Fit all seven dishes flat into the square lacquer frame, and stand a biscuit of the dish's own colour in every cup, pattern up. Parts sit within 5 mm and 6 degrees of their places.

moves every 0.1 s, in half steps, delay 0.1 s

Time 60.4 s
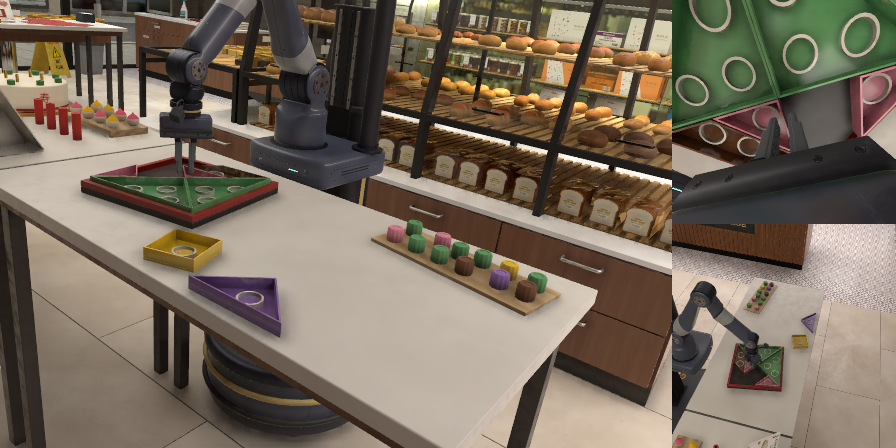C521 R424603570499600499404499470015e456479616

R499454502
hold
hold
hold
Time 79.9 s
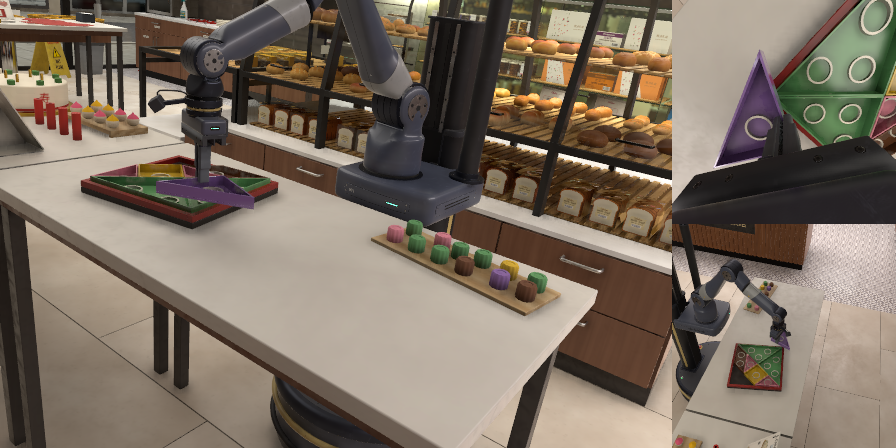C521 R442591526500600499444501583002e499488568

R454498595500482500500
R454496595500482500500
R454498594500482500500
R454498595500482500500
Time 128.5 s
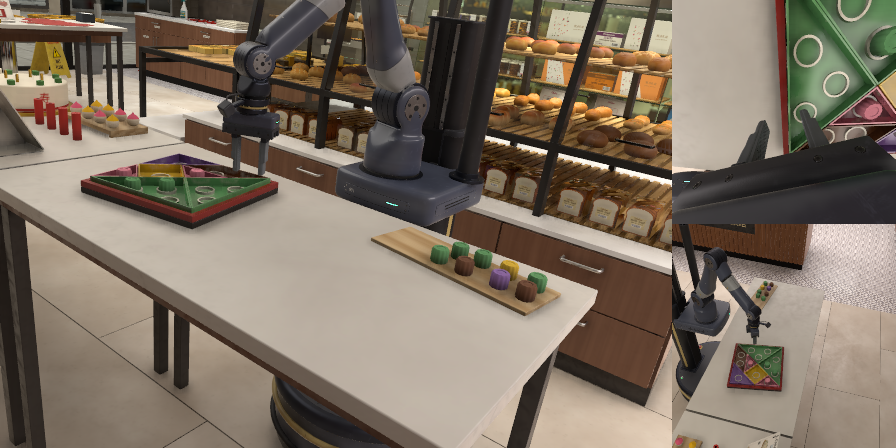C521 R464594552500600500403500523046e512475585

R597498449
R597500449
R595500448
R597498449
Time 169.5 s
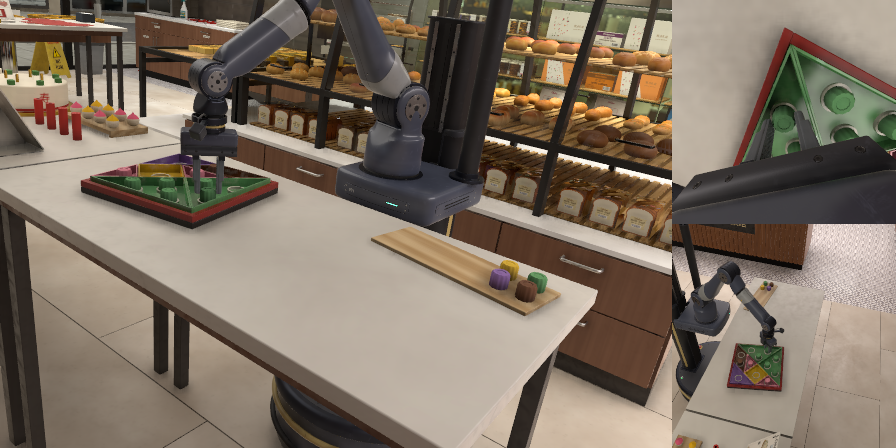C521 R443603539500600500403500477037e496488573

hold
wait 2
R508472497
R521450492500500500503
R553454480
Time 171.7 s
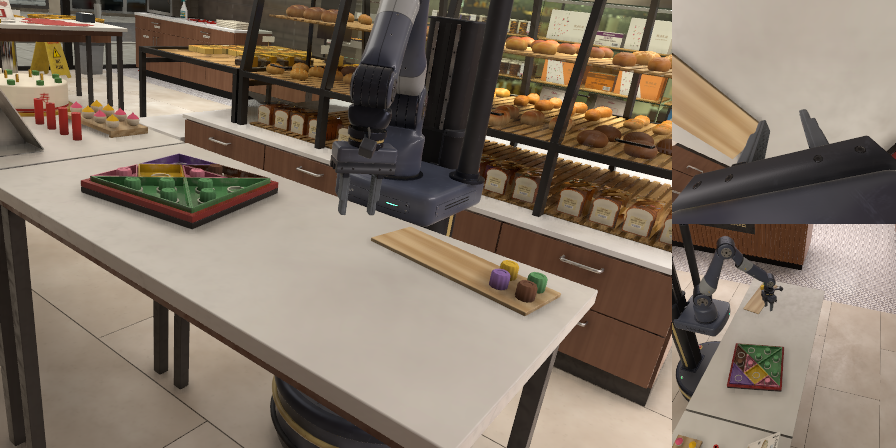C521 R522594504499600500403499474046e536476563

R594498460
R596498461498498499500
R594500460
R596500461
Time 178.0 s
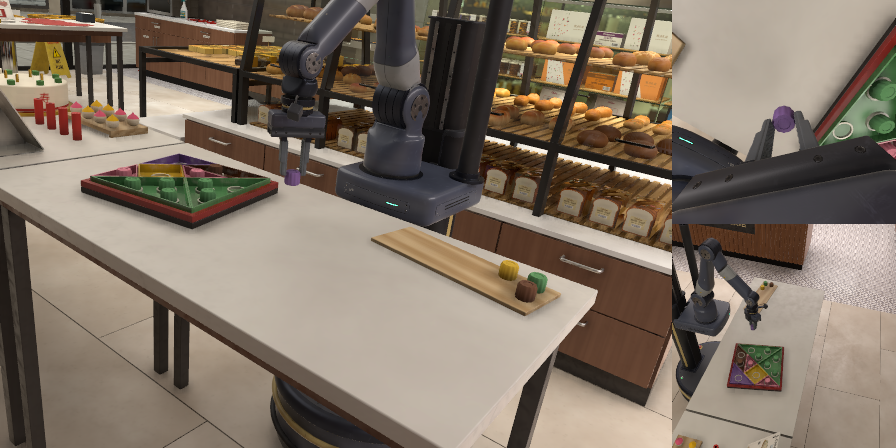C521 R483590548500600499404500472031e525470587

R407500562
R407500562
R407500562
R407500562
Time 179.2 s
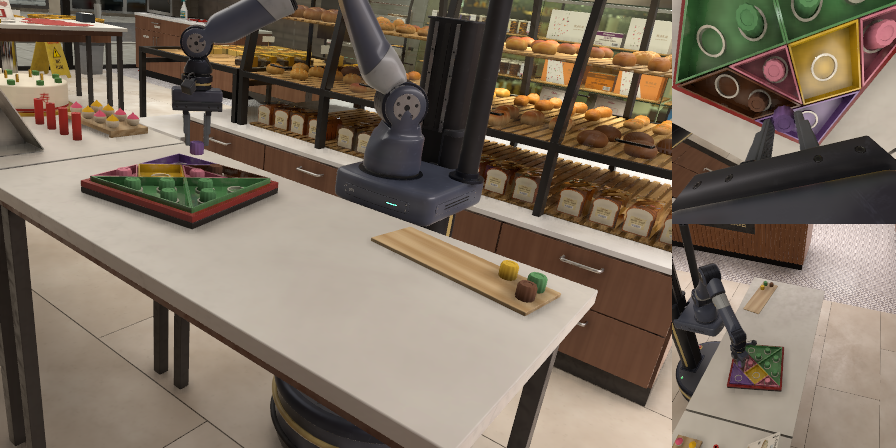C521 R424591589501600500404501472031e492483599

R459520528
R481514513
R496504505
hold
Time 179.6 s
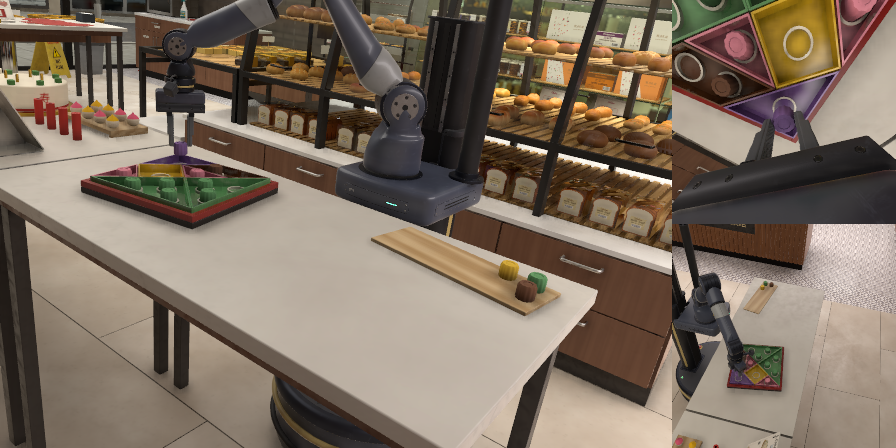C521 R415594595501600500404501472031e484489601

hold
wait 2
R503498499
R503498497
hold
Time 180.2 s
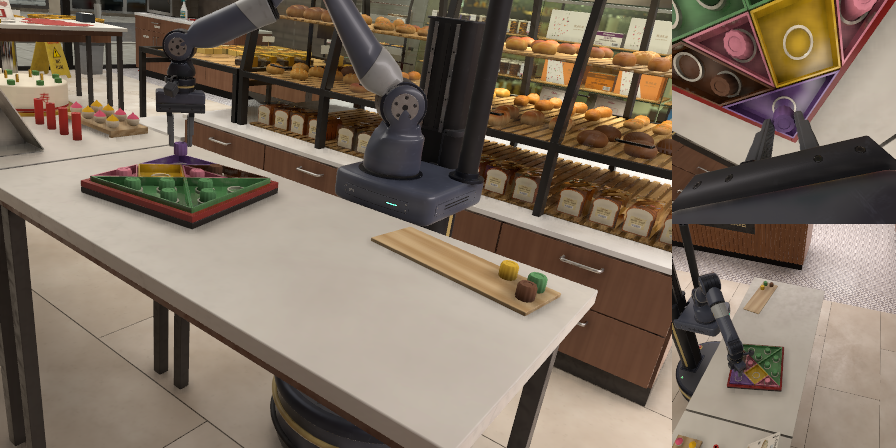C521 R415594595500600500404500472031e484489601

hold
hold
R501512503
R501524503
R501532503
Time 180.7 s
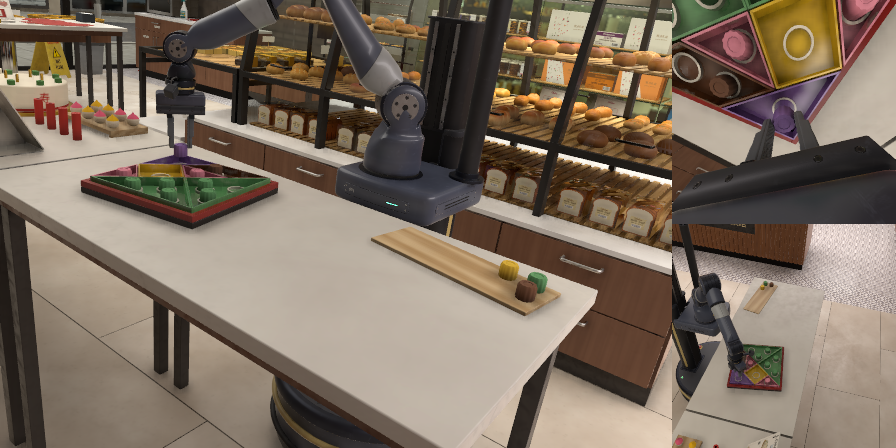C521 R415595595500600500404500472031e484489601

R502532501
R500524500
R502516501500500500512
R502508501
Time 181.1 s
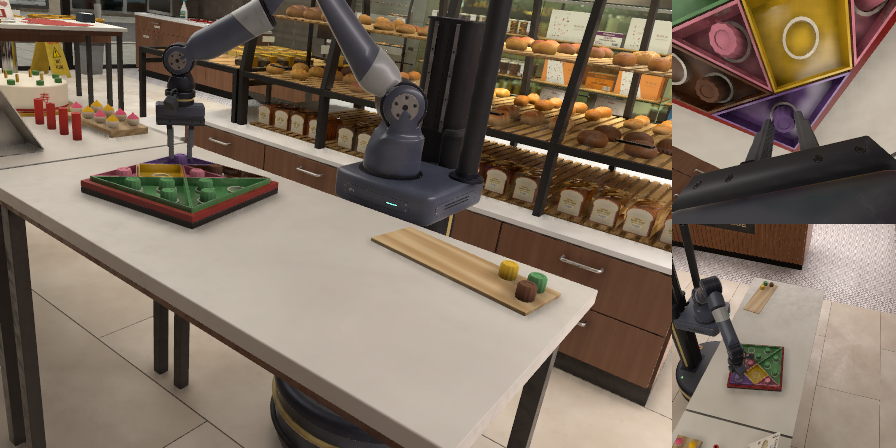C521 R414602595500600500404500472031e481492601

hold
hold
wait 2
R509472495
R523448488500500500503
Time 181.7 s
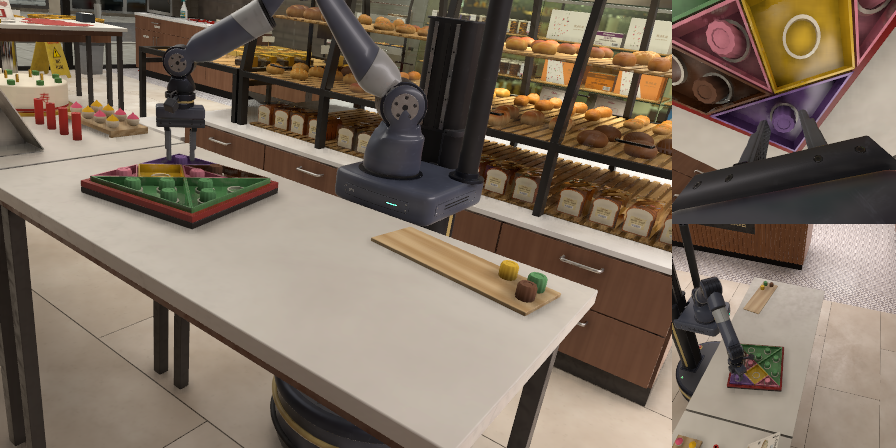C521 R414603596500600500404501472043e481492601

R551452472
R578472456
R591486446
R594494445
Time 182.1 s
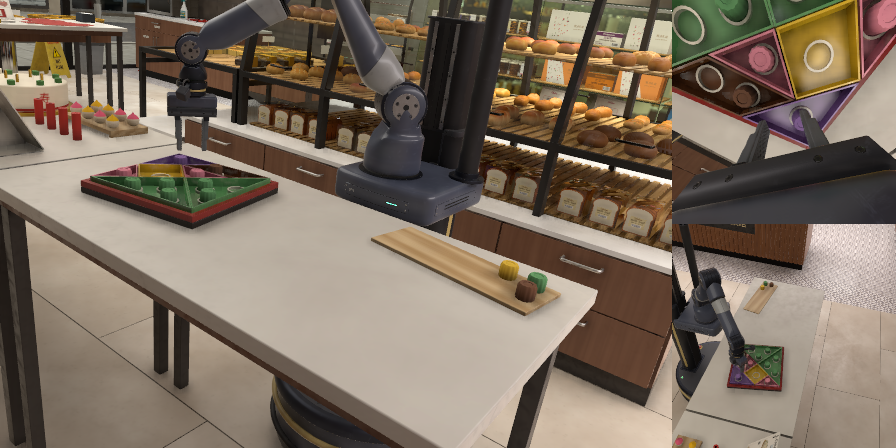C521 R425594589500600500404500472046e491484599

R594498445
R596498446
R596498446
R594500445
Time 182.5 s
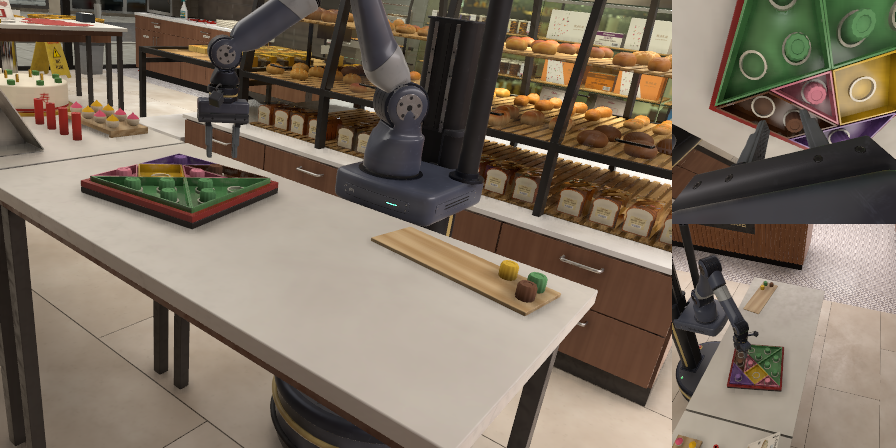C521 R445594577500600500404500472046e503476594

R594500445
R591498446
R593498447
R593500447
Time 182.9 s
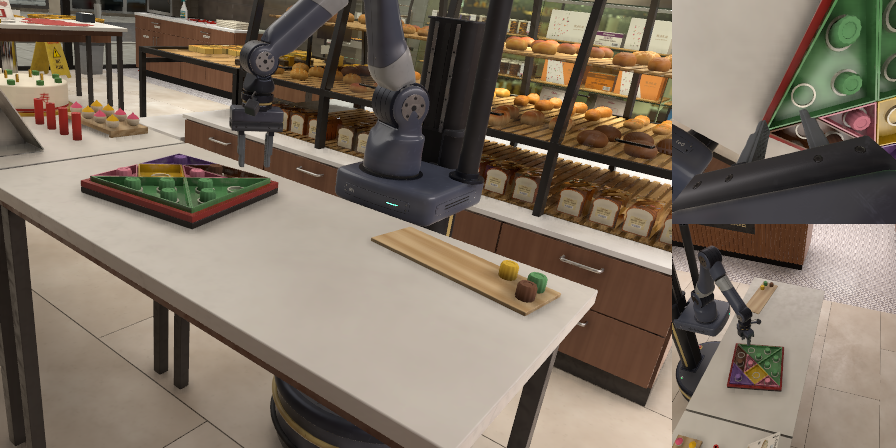C521 R465594565500600500404500472046e515472590

R594500445500500500500
R592498444
R592498444
R592500444
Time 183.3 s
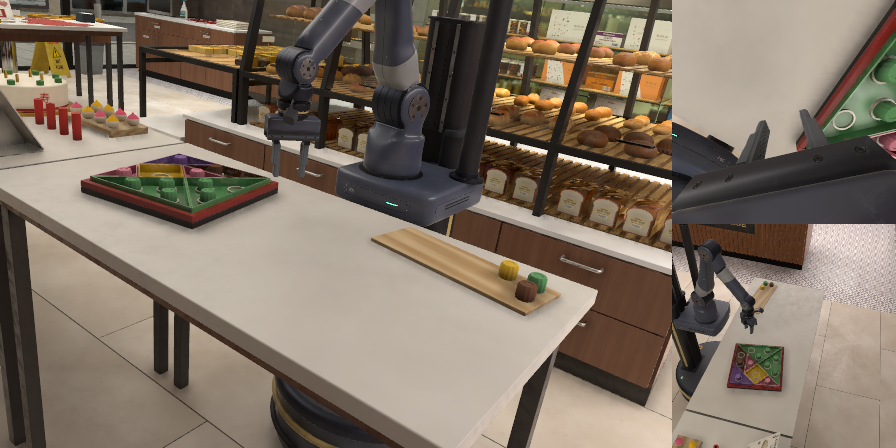C521 R483594554500600501404500472046e525469588

R591500446
R591500446
R592498444
R593498443
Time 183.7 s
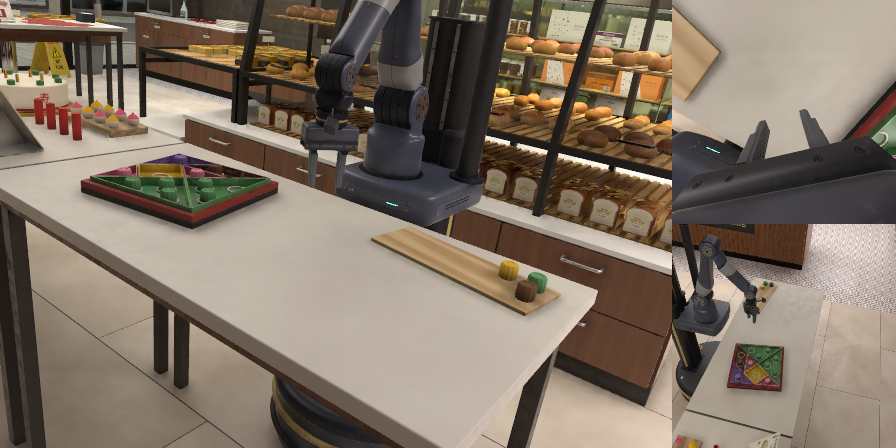C521 R506594540500600500404500472046e533469585

R590500444
R590500444
R593500443
R593500443500502500500
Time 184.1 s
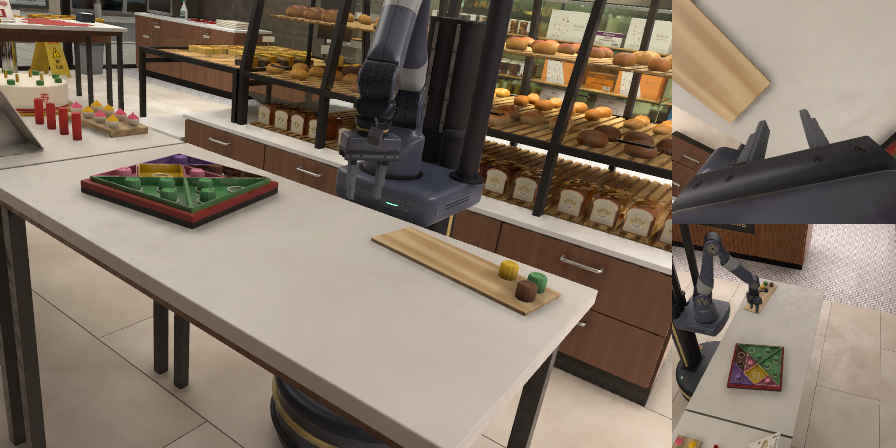C521 R526594528500600500404500472046e539469579

R593500443
R590498444
R590498444
R591500442
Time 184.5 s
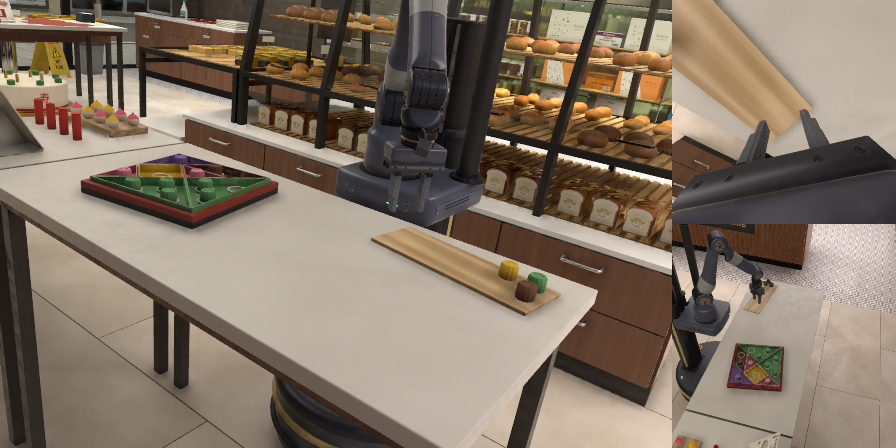C521 R547594516499600501404499473046e546472571

R591500442
R590500444
R593500443
R591502446498500499500
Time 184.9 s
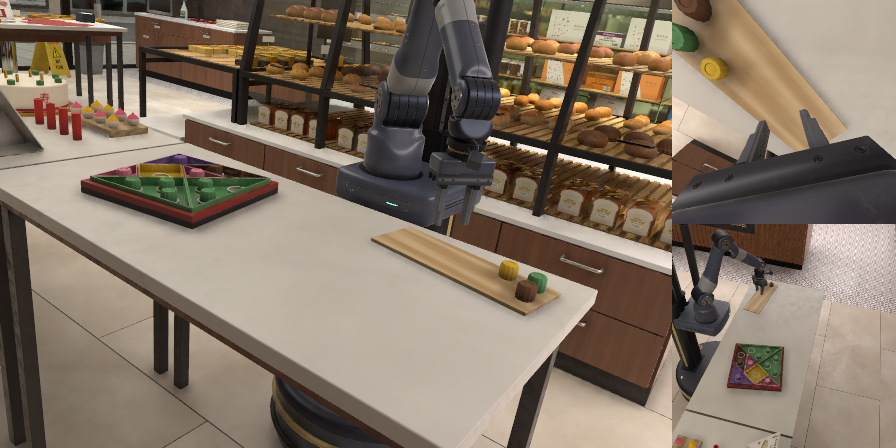C521 R567594503500600501404500473046e555477562

R586504448
R577508453
R559516465
R541520477
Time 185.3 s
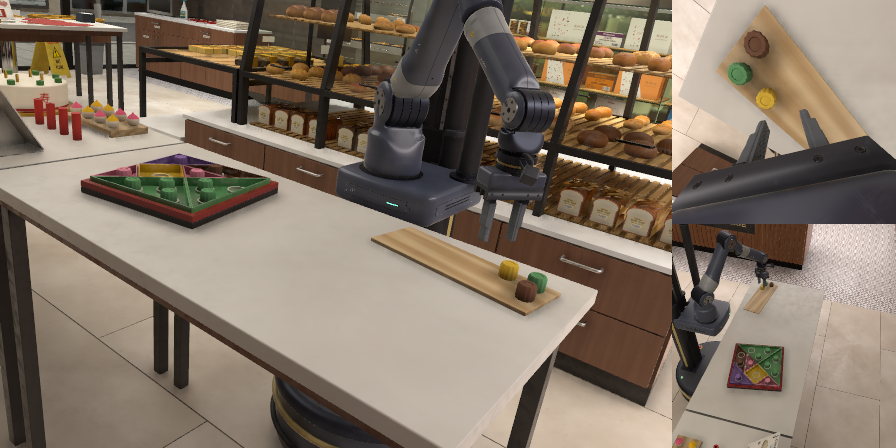C521 R586595491499600500404500473046e564484554

R520514489
hold
hold
R497498501
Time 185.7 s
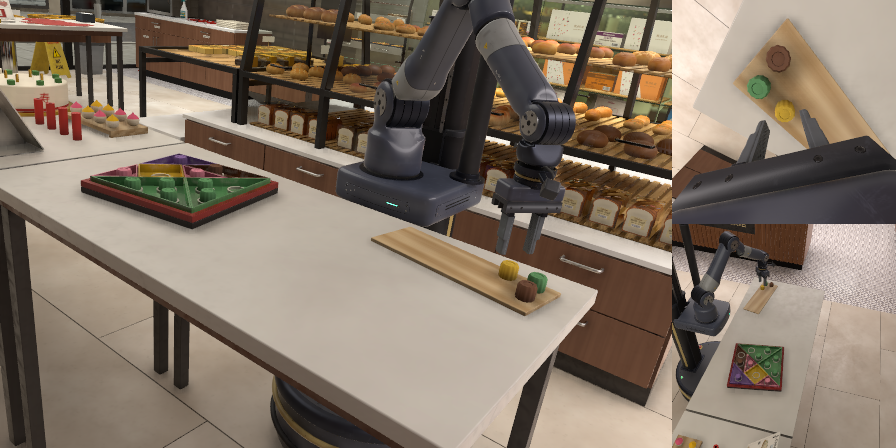C521 R591598488500600500404500473046e567487550

hold
R497498501
R497498503
hold
hold
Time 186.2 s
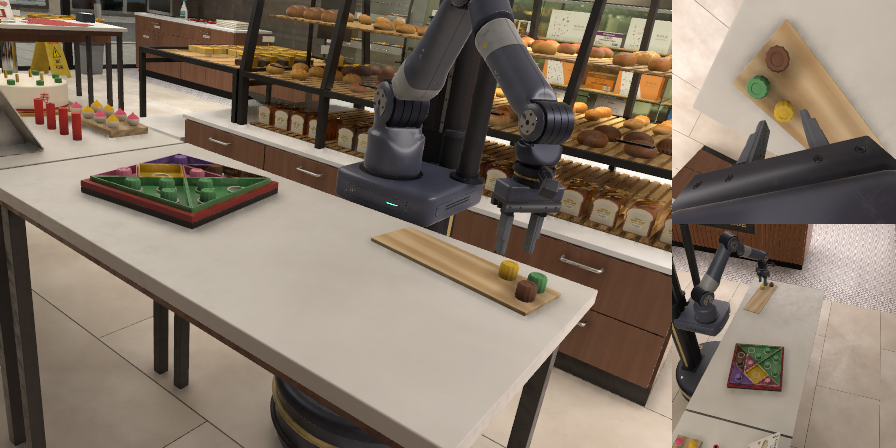C521 R591598488500600500404500473046e567487551

hold
R499510502
R499522502
R500528500
R498526499
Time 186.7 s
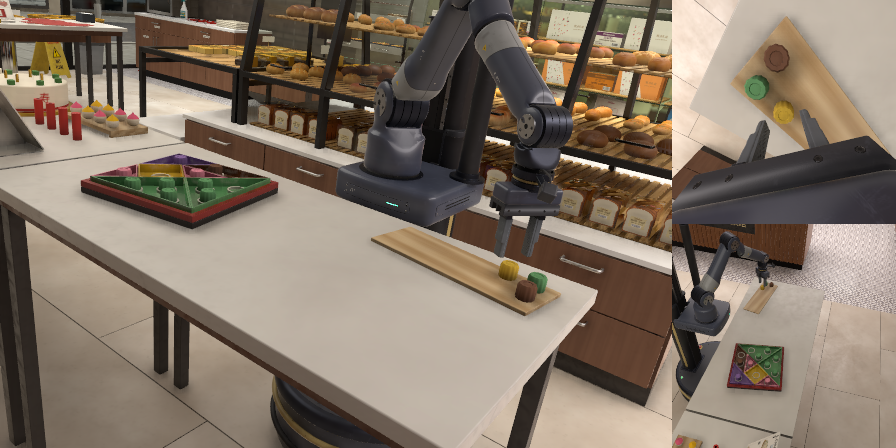C521 R591599488500600500404500473046e567488549

R497520501
R499514502
R499506502
hold
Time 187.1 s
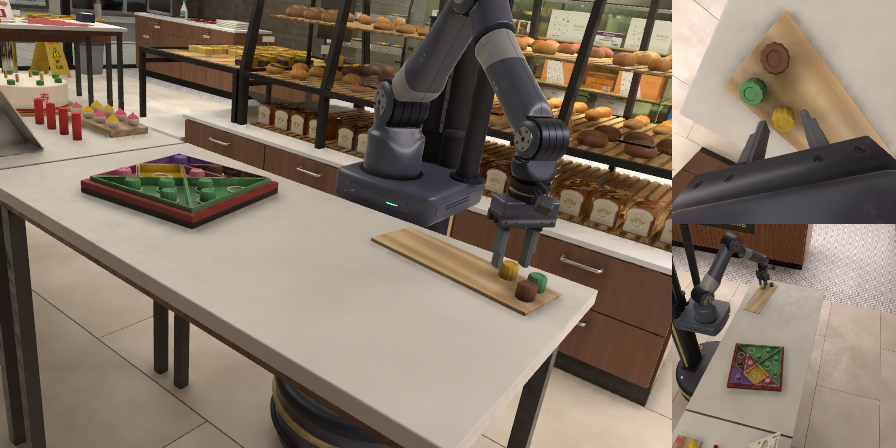C521 R591605488500600500404500473046e568491547

R499498502
R499498502500500500481
hold
hold
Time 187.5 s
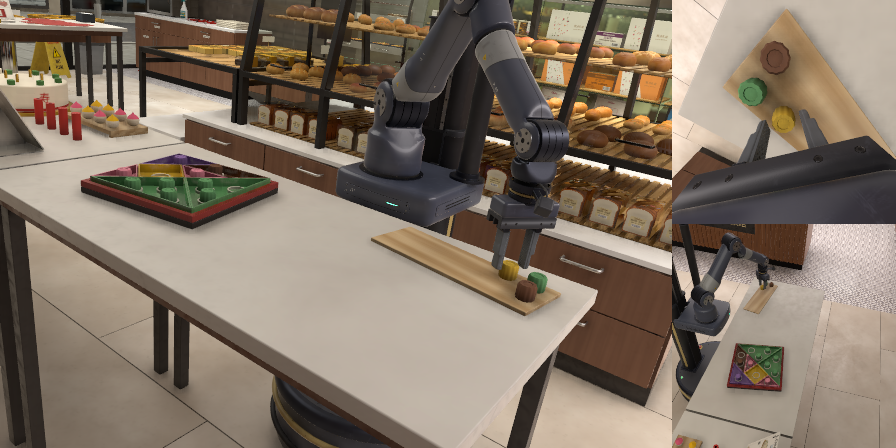C521 R591605488500600500404500473040e568491547

hold
hold
hold
R499498502500500500495
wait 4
R499468502
R494438504
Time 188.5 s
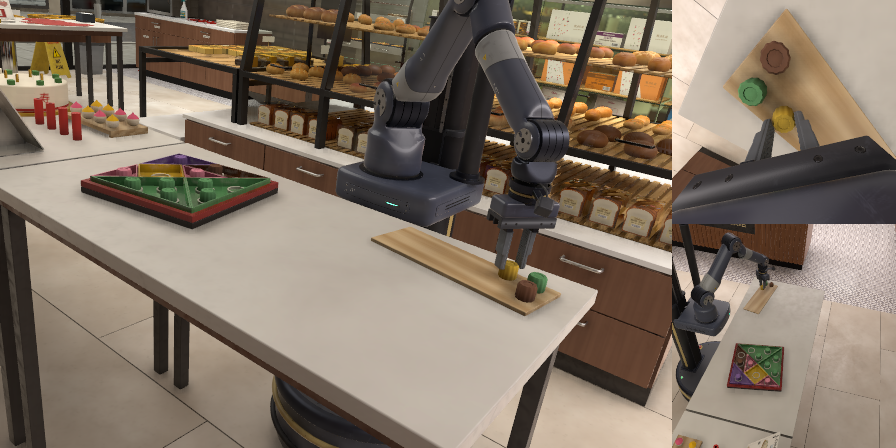C521 R591605488500600500404500472032e568491547

R467432516
R437442529
R416464537
R405482541
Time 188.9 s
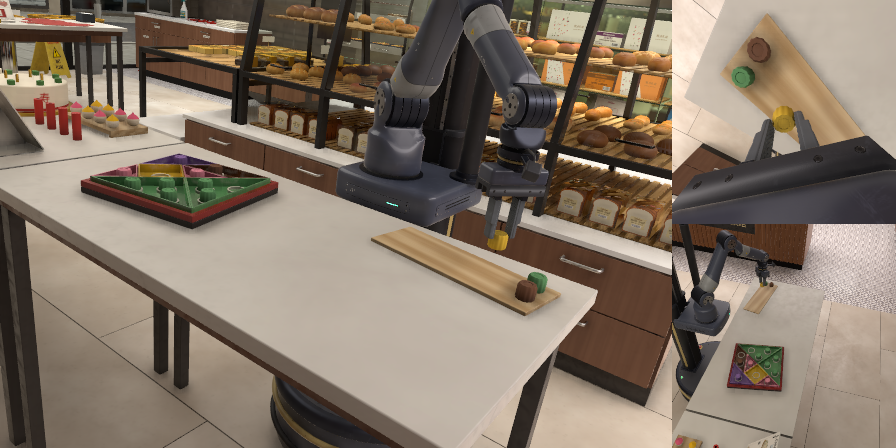C521 R582591492500600500404500472032e562483555

R402494544
R401496546
R404498545
R404498545
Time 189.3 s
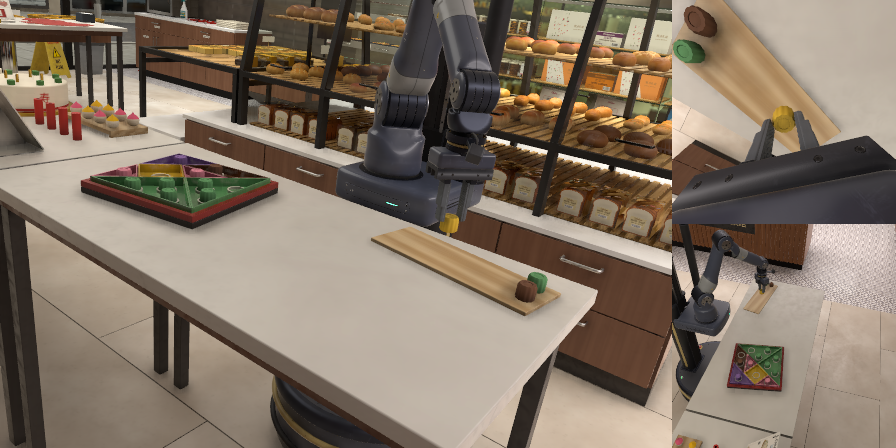C521 R560590502500600500404500472032e552476564

R402500544500500500500
R402500544
R402498544
R402498544
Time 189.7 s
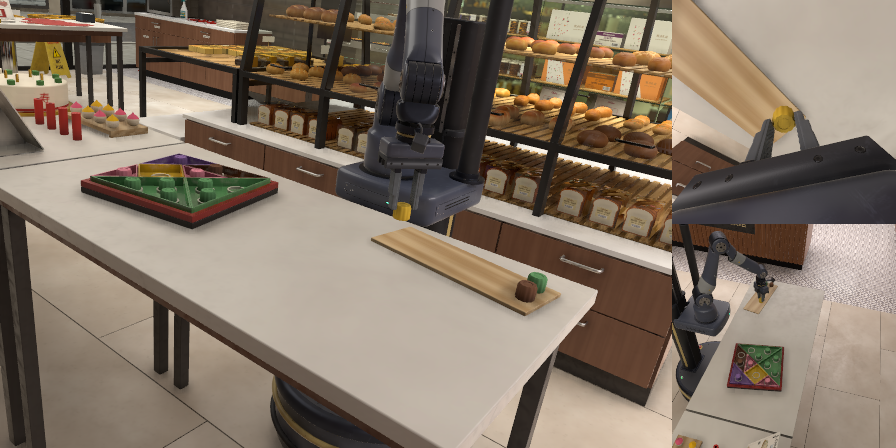C521 R539590512501600500404501472032e544472571

R402498544
R402500544
R402498544
R402498544
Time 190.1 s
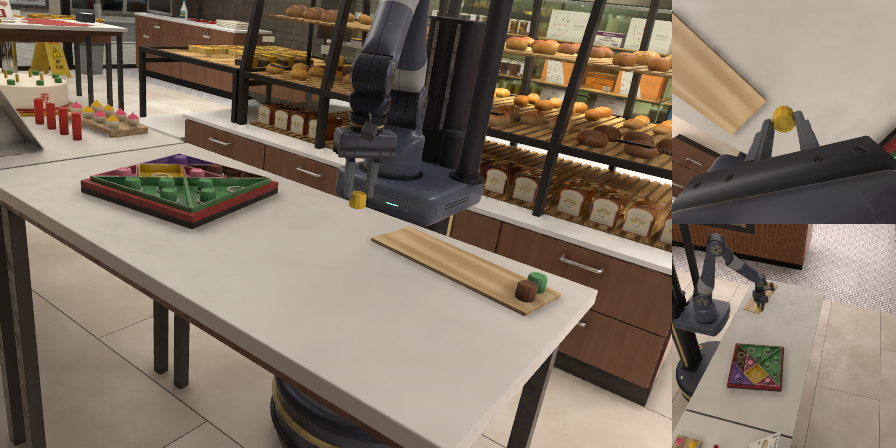C521 R518590521501600500404500472032e537471576

R402500544
R403500542
R401500542
R401500542
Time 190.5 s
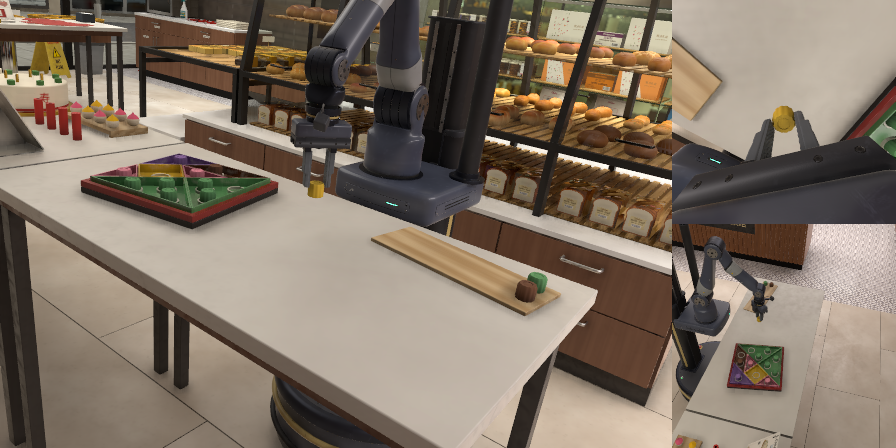C521 R497590531500600500404500472032e529471580

R400500543500500500500
R400498543
R400500543
R398500543
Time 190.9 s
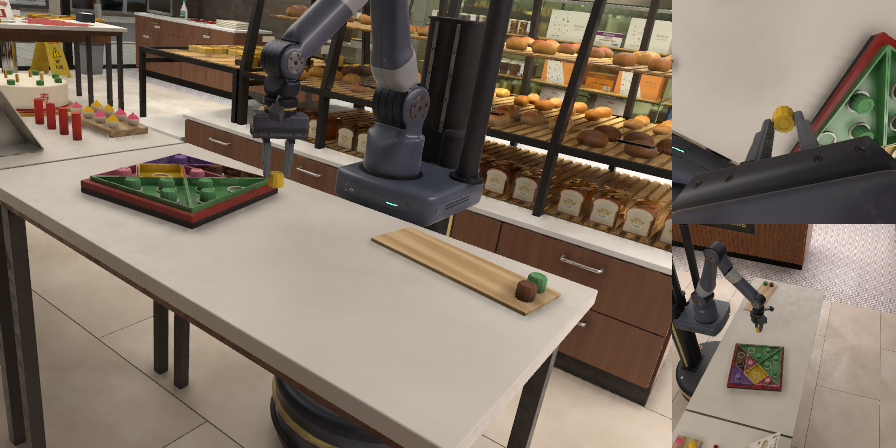C521 R478590540501600499404501472032e520472582

R401500542
R400498543
R400500543
R403500542
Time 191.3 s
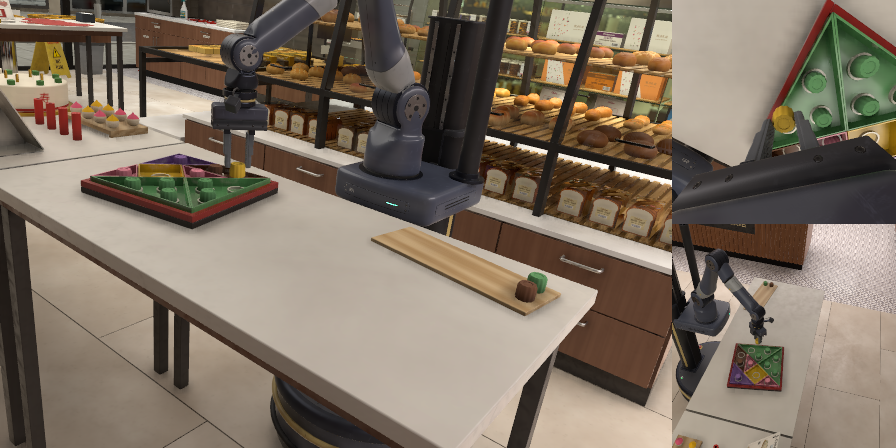C521 R456590549501600500404500472032e509476583

R403500542
R403500542
R400500543
R402500544
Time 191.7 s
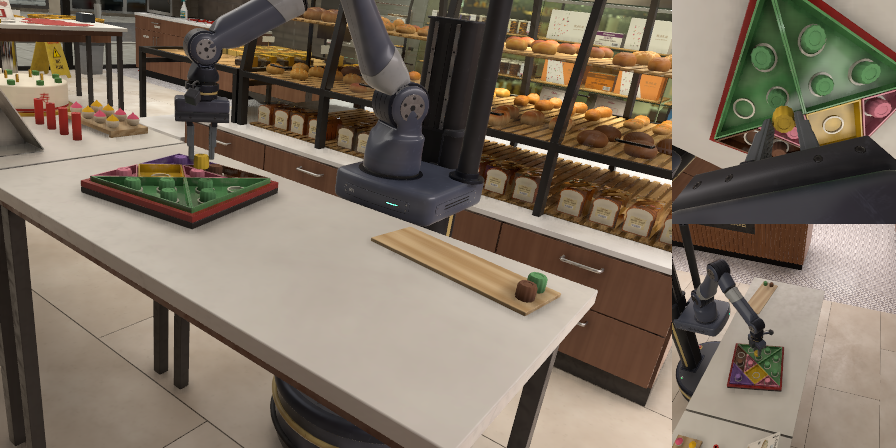C521 R432590560500600500404500472032e497482586

R411504539
R418508536
R438516527
R459520519
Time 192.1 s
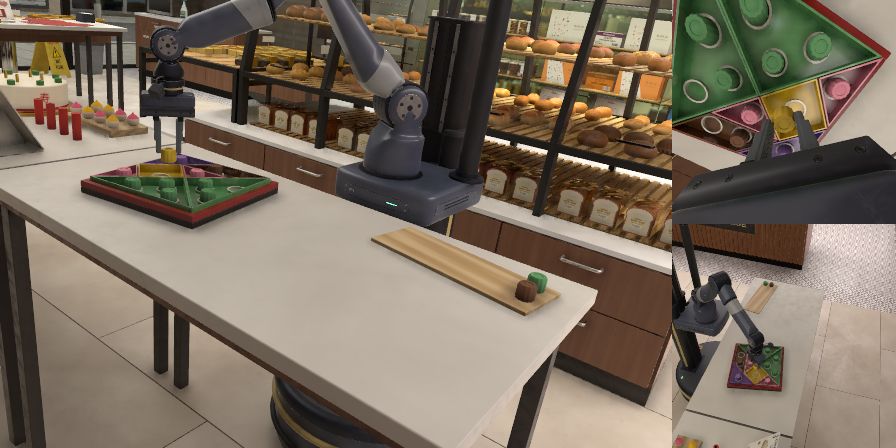C521 R413592569500600500404500472032e485491589

R480514511
hold
hold
hold
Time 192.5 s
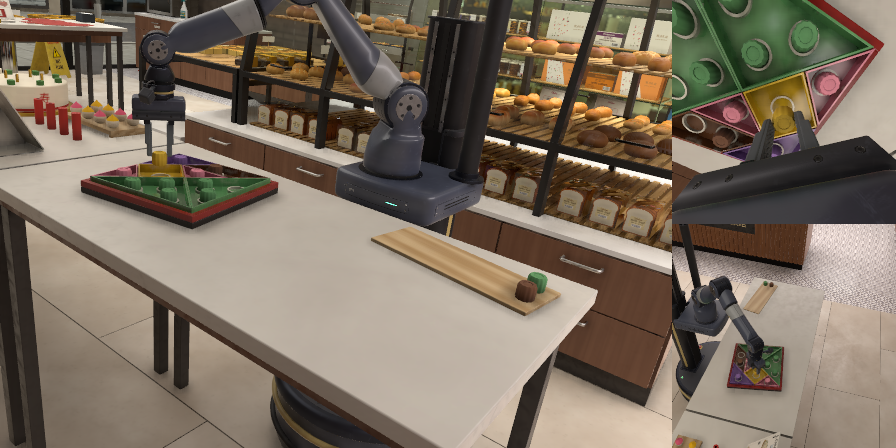C521 R409594571500600500404500472032e480495589

hold
hold
R504498500
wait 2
R502498501
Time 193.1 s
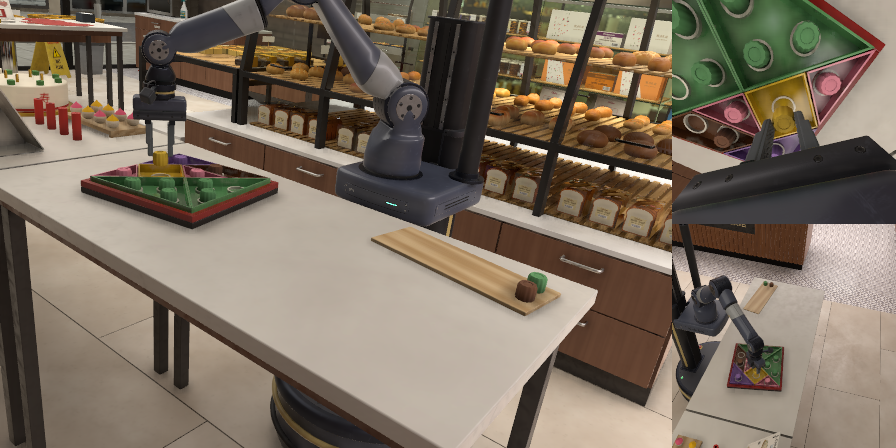C521 R409594571500600500404500472032e481494589

hold
R502500501
R502510501
R502522501
R502530501
R502532501
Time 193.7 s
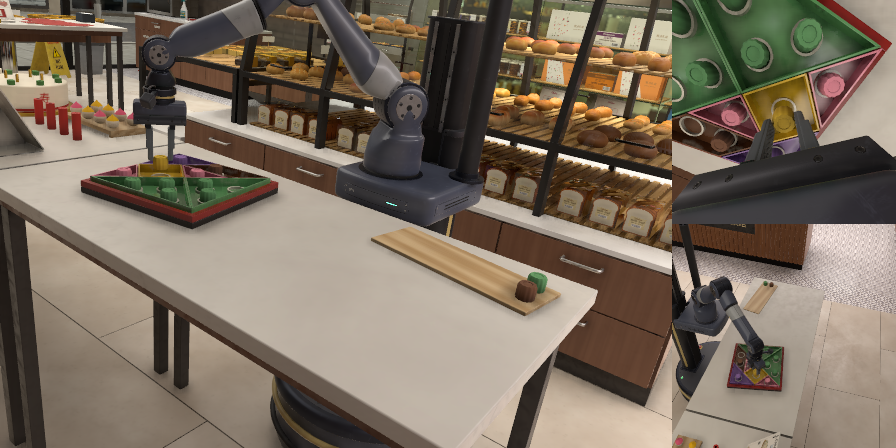C521 R409597571500600500404500472032e480495589

R502526501
R502514501500500500511
R502506501
hold
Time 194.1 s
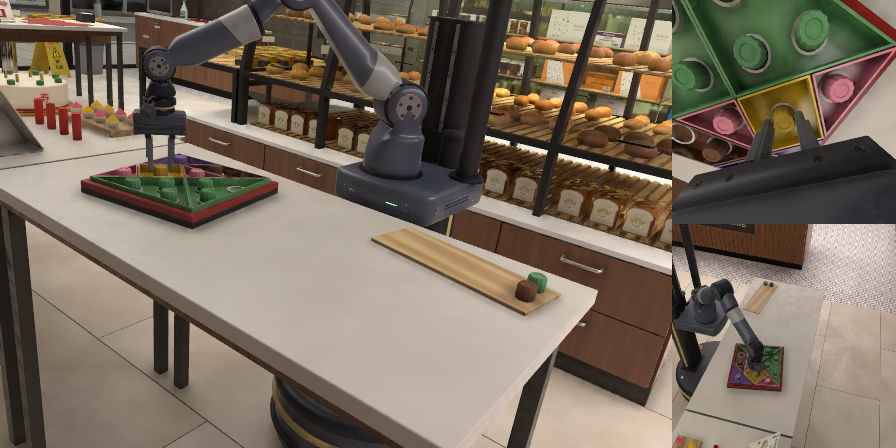C521 R409603571500600500404500472037e478498589

hold
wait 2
R511472496
R525448487500500500503
R556452472
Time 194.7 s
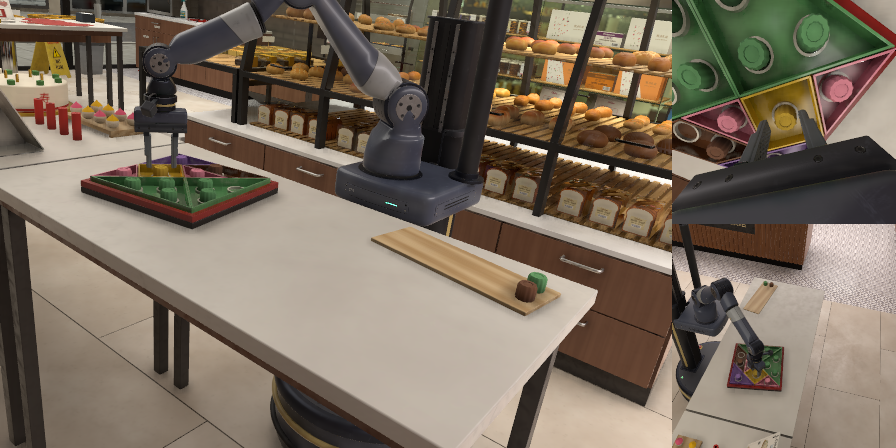C521 R411599570500600500404500472043e479497589

R582472457500502500500
R594486450
R597494449500502500500
R599498450
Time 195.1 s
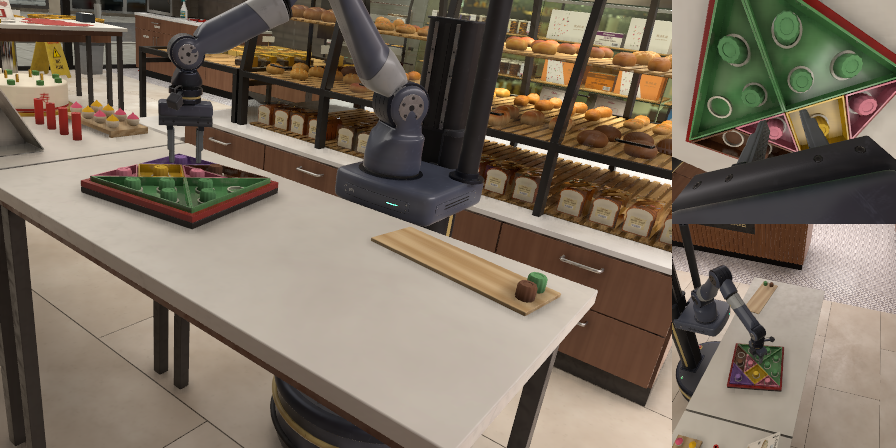C521 R425594561500600500404500473046e490487586

R599498450500502500500
R599498450
R596498451499502497500
R594498450499502497500
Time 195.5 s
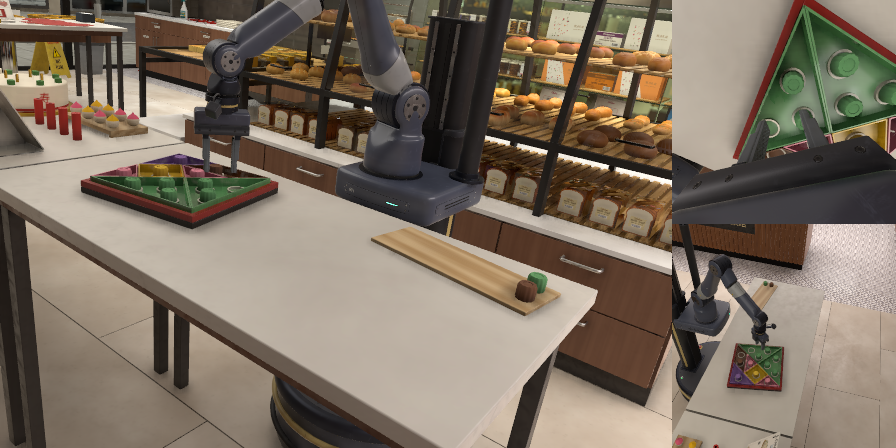C521 R450594548499600500403499475046e503480581

R597500449
R599500450500502500500
R596498451
R595498448
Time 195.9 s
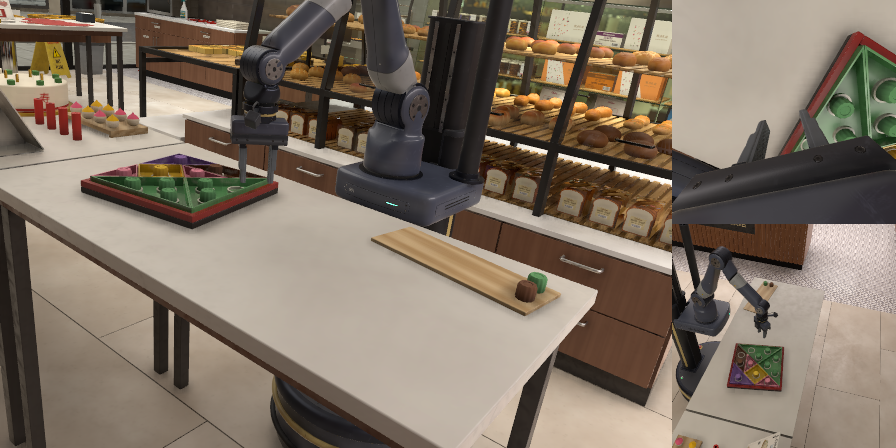C521 R470594537500600501403500476046e513476578

R597498449498502499500
R597500449
R594500450500502500500
R597500449
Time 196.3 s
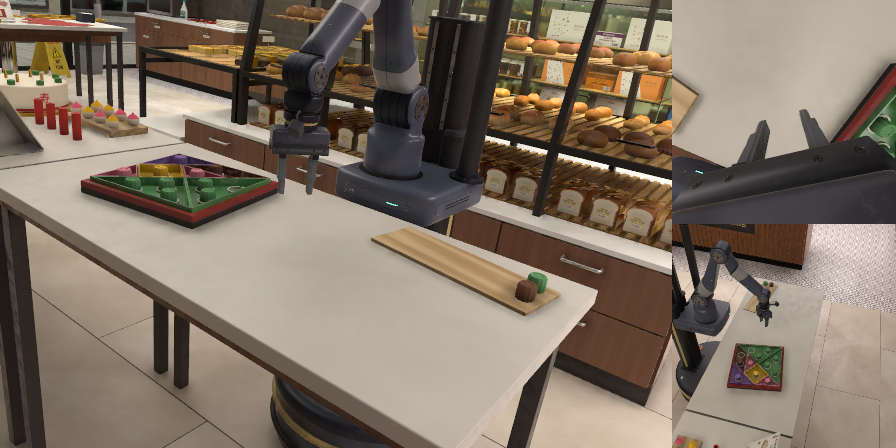C521 R489594526499600500403499477046e523474574

R594498450499502497500
R594498450499502497500
R595500448
R596500446498502499500
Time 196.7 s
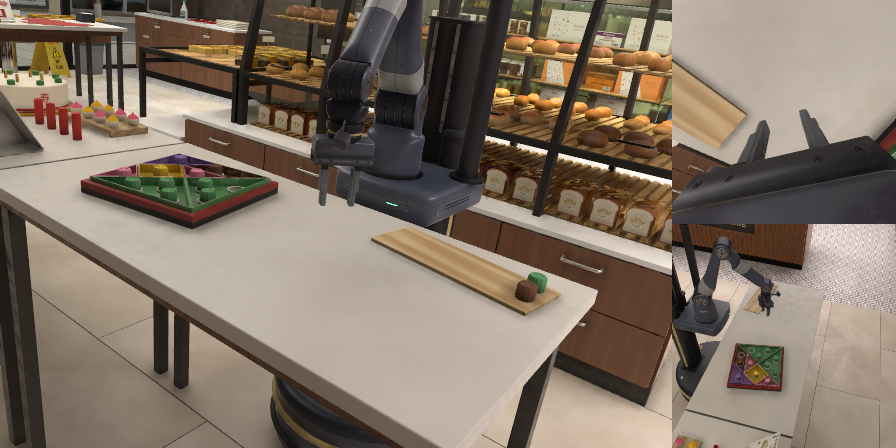C521 R513594513500600501402500479046e531474569

R595498448
R595500448500502500500
R596500446
R595500448499502497500
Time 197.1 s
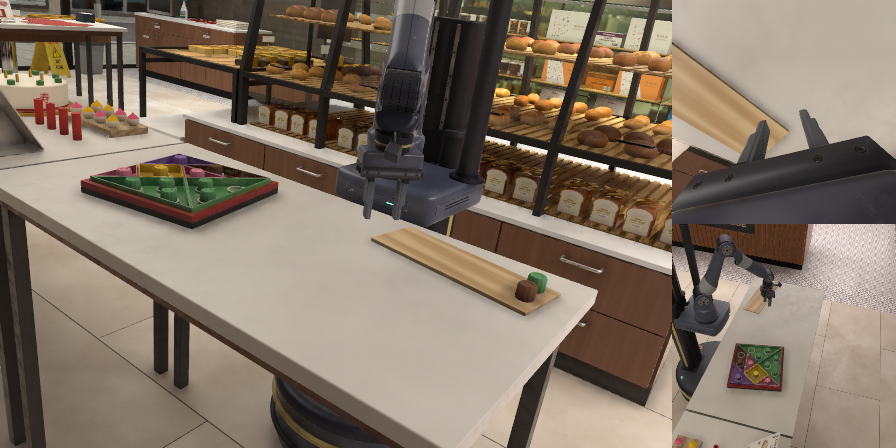C521 R531594503499600500402499480046e540476563

R594498450499502497500
R594498450
R595500448500502500500
R595500448
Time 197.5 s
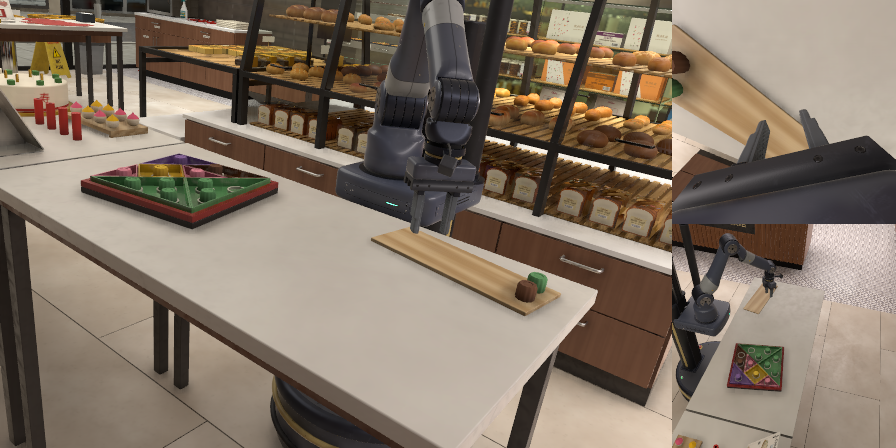C521 R552594491500600500402500481046e548481556

R594498450498502499500
R594498450
R594500450498502499500
R589504452
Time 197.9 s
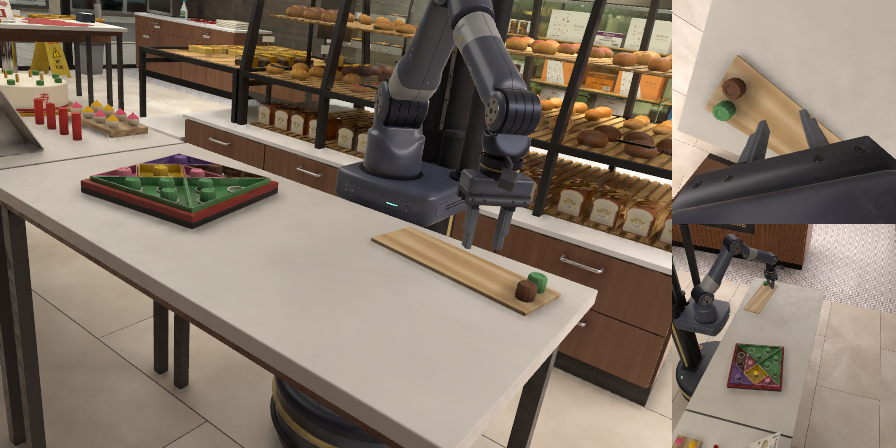C521 R576594478499600500401499483046e558488548

R580508457
R560516468
R542520479501502498500
R520514489
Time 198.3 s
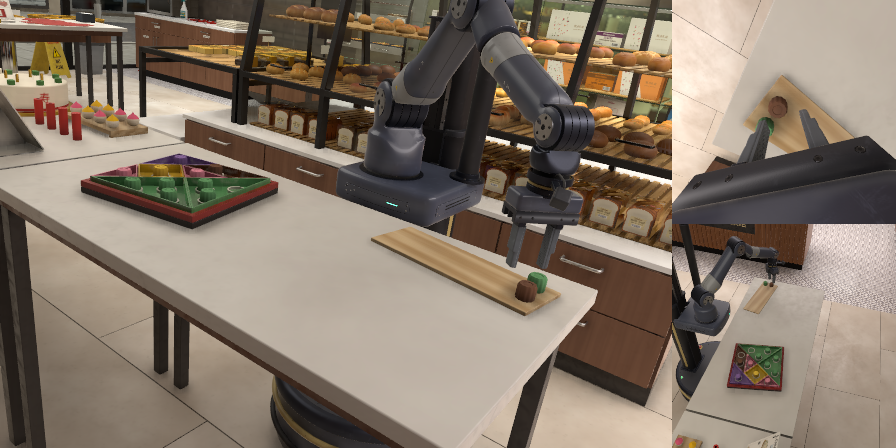C521 R592597469499600500401499484046e567497540

R505504498498500499500
hold
hold
hold
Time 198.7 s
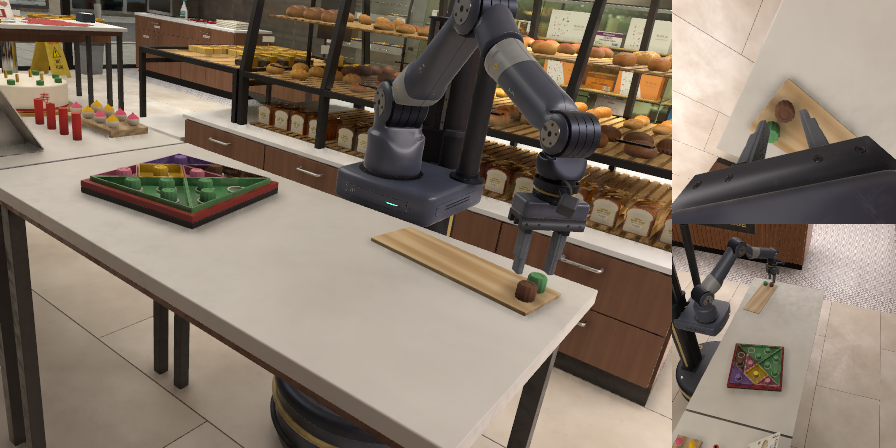C521 R593598468500600500401500484046e569499539

hold
R497498503
hold
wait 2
R498510504
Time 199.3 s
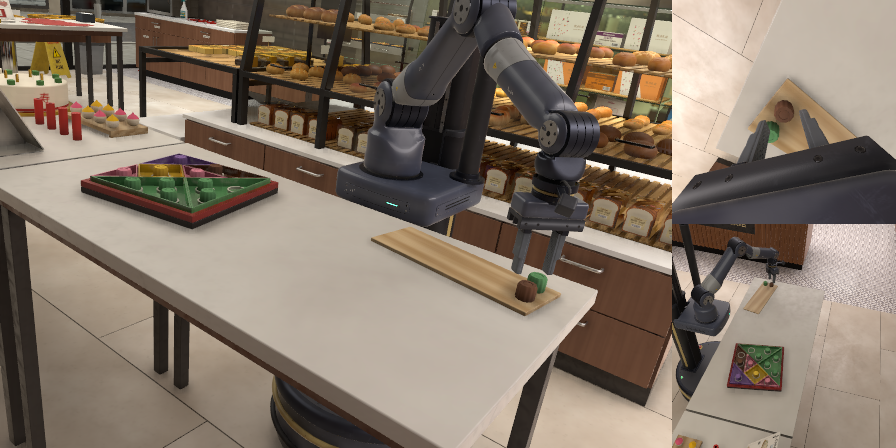C521 R593598468500600500401500484046e569499539

R498522504
R498528504
R499526502
R499520502
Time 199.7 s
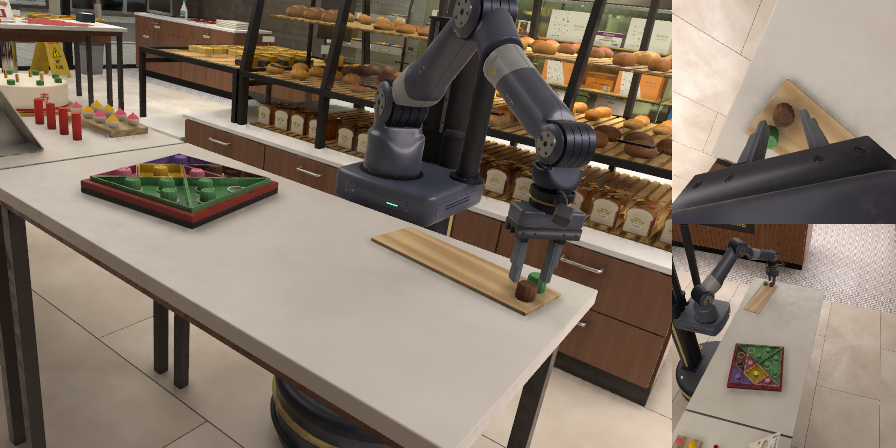C521 R593602468500600500401500484046e569501538

R499512502
hold
R499500502
R499500502500500500481
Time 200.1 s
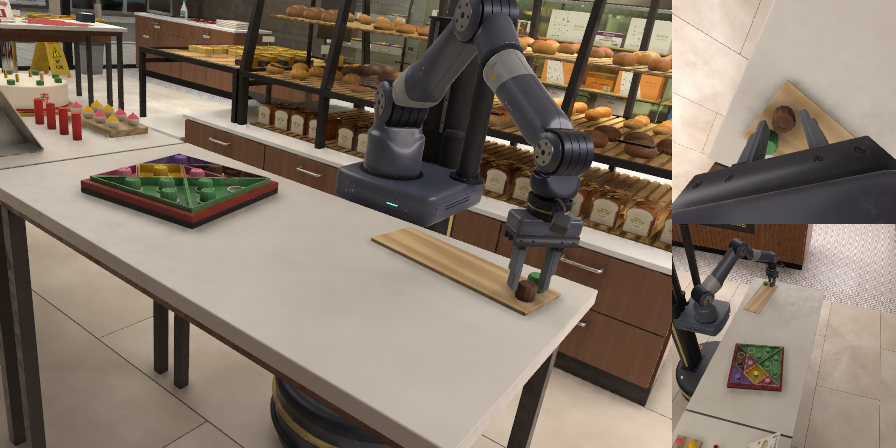C521 R593605468500600500401500484046e569502537

hold
R499498502
hold
hold
